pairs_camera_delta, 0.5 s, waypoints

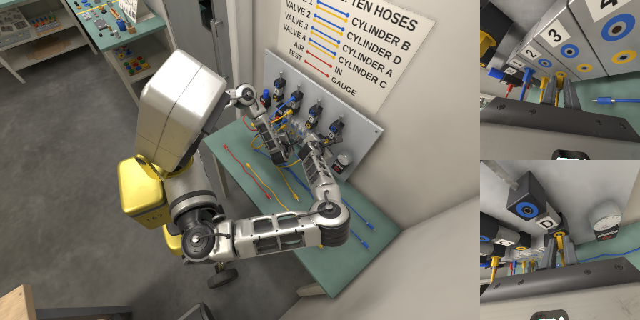R 345 -67 923, 54 -22 81, 59 79 -18, 15. L 241 -125 1110, 36 -53 76, 42 83 38, 15. Base. Camera 986, -5 -53 -84

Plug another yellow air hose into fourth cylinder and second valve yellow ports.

R: position x=+13 y=-6 z=+2 rotation rx=+0.1 ry=+1.1 rz=+0.6 grip=-15 | L: position x=+10 y=-9 z=+4 rotation rx=+0.0 ry=+0.3 rz=-0.3 grip=-15 | base forward=+0 left=+0 turn_left=+0.0
